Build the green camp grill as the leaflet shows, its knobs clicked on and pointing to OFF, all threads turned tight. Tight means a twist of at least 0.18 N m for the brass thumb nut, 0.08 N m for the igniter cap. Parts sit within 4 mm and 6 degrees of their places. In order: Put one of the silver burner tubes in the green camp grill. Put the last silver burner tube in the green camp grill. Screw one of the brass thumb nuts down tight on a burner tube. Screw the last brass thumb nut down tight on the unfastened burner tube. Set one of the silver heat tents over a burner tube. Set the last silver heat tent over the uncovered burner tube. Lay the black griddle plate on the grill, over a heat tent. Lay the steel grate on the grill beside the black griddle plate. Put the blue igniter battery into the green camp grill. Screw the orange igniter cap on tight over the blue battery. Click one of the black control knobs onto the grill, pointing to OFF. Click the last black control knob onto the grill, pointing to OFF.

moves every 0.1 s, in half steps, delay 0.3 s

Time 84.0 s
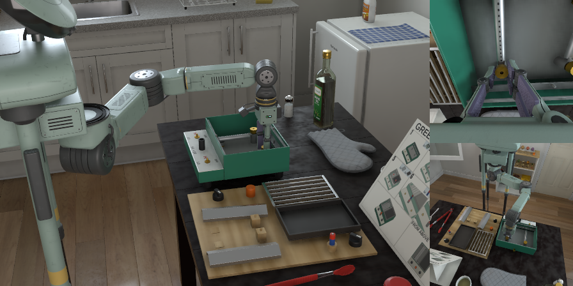C527 R529713657499600500486500599023e440658652

R500498500500390500500
R500500500500386500500
R499500501500388500500
R499500501500386500500
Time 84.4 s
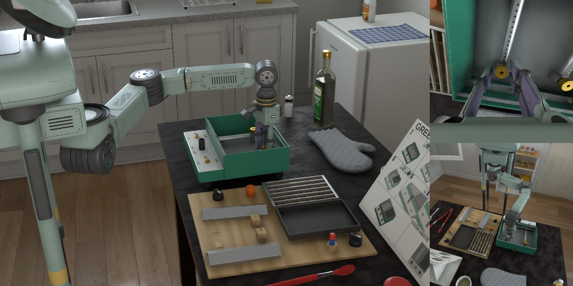C527 R530714657499600500450500587034e440658652

R500498500500386500500
R500500500500388500500e500498500
R500500500500388500500
R500500500499388501500
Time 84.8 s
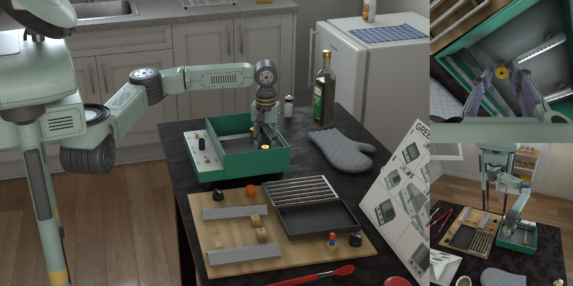C527 R530713657500600500402500520034e440657652

R500500500499388501500
R500500500500388500500
R500500500500386500500
R500500500500396500466
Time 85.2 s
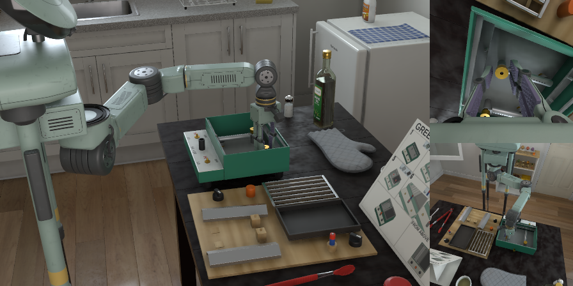C527 R530713657500600500419500441034e440656651

R500500500500438500500
R500500500500490500500
R500500500500542500500
R500500500500574500500
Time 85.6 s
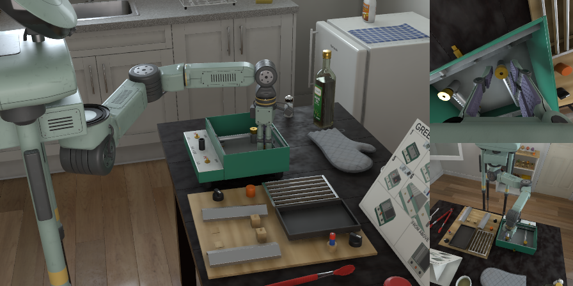C527 R530713657500600500486500401034e439654651

R500500500500588500500
R500500500500590500500
R500500500500590500500
R500500500500590500500
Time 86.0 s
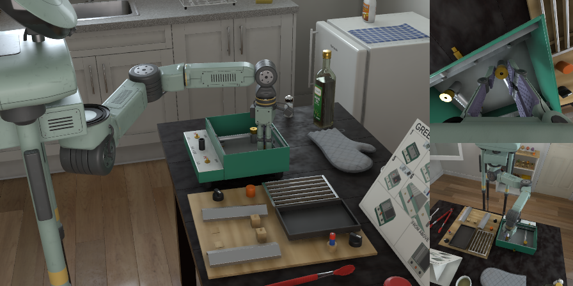C527 R530713657500600500467500406023e439655651

R500500500501590499500
R501500501501590499500
R501500501500588500500
R501500501500584500500
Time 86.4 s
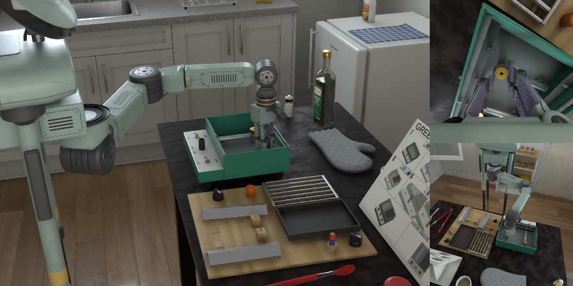C527 R530713657499600500416499446023e440656651

R501500501501574499500
R503500503500560497500
R503500503501538499500
R503500503501518499500
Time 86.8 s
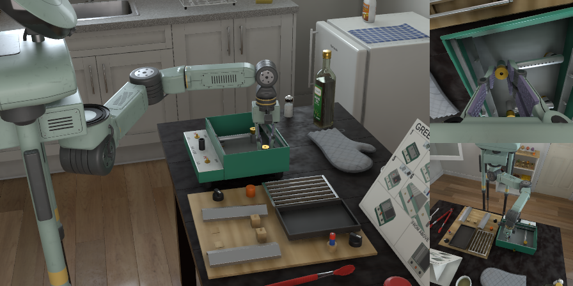C527 R529713657499600500400499506023e440657651

hold
hold
R503500503500502500510
hold
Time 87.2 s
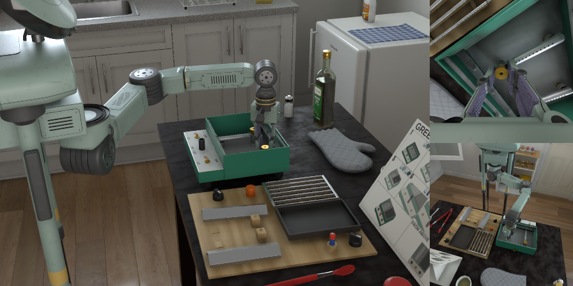C527 R529713657499600500405499532023e440657652

hold
hold
hold
hold
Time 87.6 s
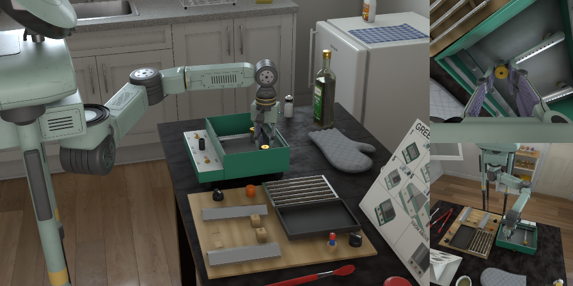C527 R530713657499600500406499533028e440657651

R500474500
R500448497501498499532
R495428486501490499500
R490432471500476500500
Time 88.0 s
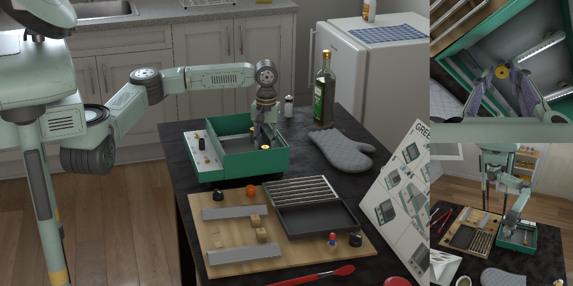C527 R530713657499600500406499534034e440657651

R481456441499448501500
R474484414500424500500e477486505
R470500401500414500500
R469500400497412500500
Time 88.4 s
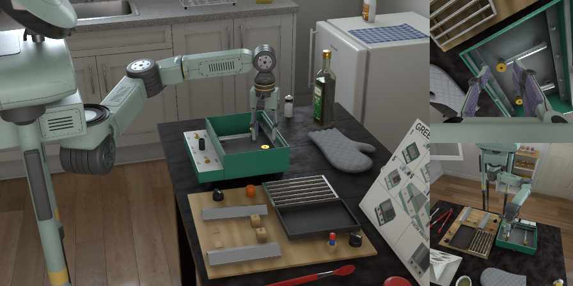C527 R528699653500600501402500521050e439650651

R468502399497410500500
R468504399499410501500
R469518403499414501500
R470534404499416501500
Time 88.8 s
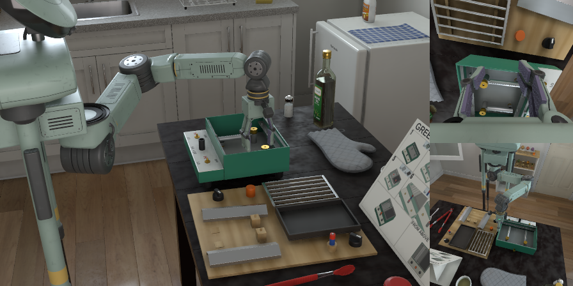C527 R521698632501600501409501459066e434647652

R470544407497418500500
R470548407497418500500
R472546411499422501500
R477544423499432501500
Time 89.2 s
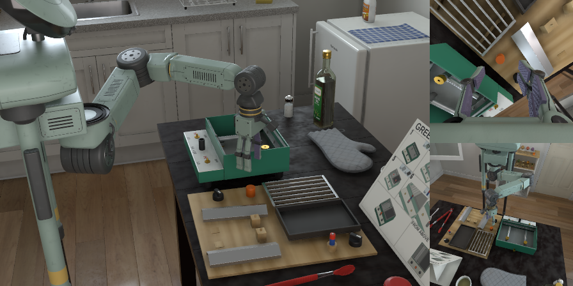C527 R515703612500600501450501413066e433642651

R483540444497450500500
R491536470497472500500
R496522487499488501500
hold
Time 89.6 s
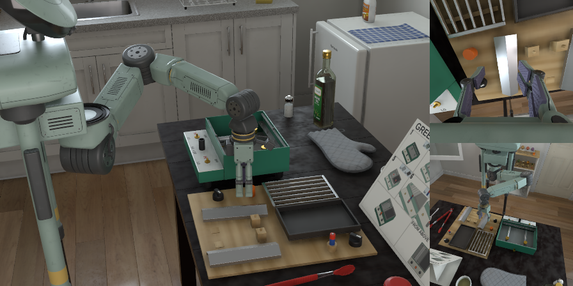C527 R509713594500600501501501400066e437639648

R500500500
hold
hold
hold
hold
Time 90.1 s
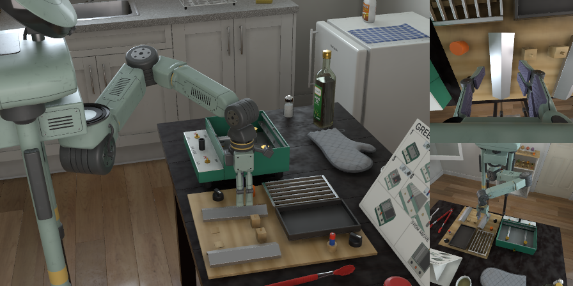C527 R508717592499600500509500400066e439640648

R479514498
R461528496
R468538498
R484542498
R494544500
R499538499
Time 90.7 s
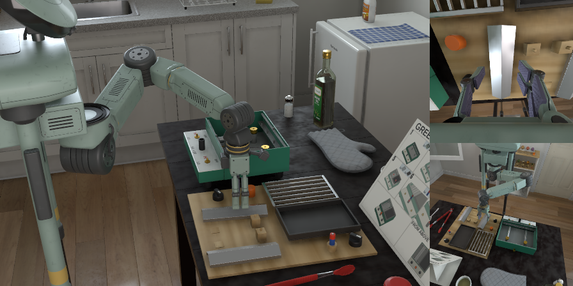C527 R504720591499600500509500400066e437641649

R500524500
R500508500
R500500500
R500500500500500500460
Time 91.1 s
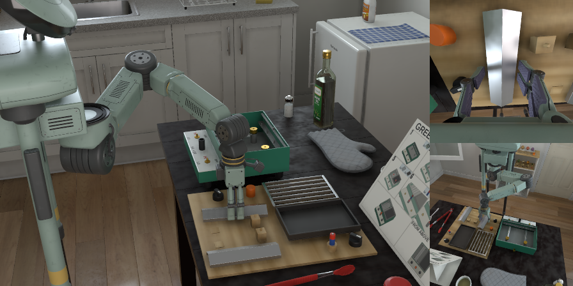C527 R502728591499600500509500400066e437644650

R500500500500500500460
R500500500500500500460
R500500500499500499460
R500500500500500500460
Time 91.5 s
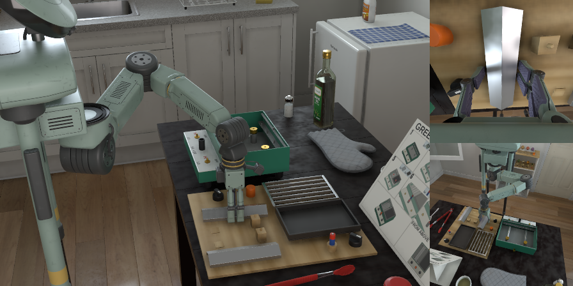C527 R502730591499600500509500400065e438645650

R500502500500500500490
R500502500500500500490
R500502500500500500490
hold
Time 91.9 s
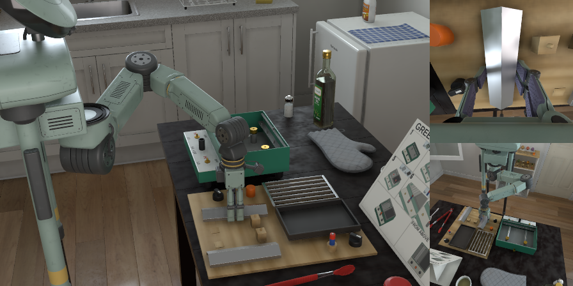C527 R502729591500600500509500400055e437645650

hold
hold
hold
R500478500
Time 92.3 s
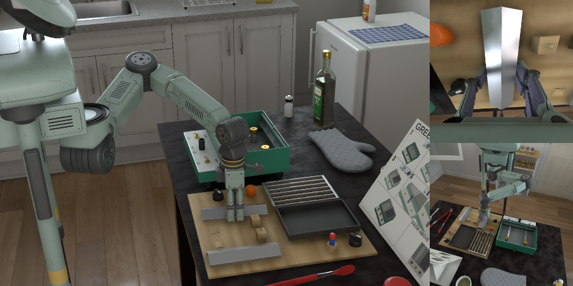C527 R502729591500600500509500400055e437645650

R501454501
R501428513
R501420527500498500500
R503424555
R507432581500498500500
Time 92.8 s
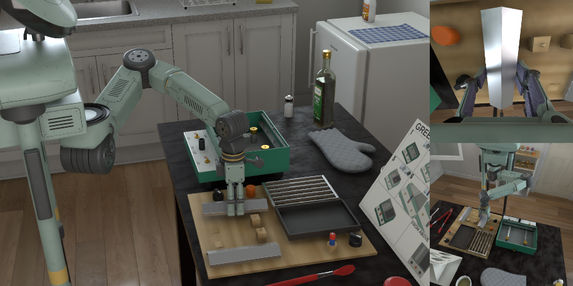C527 R502723592500600500509500400055e436642650

R507438595500496500500
R507444595e460514510
R507454598500496500500e468536516
R508470605e477528511
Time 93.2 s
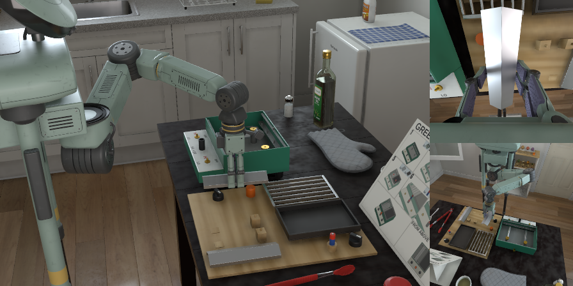C527 R503707605500600500511500401055e427636650

R509484609501496501500e480512505
R508494608e487510504
R508498611503496500500
R508500613
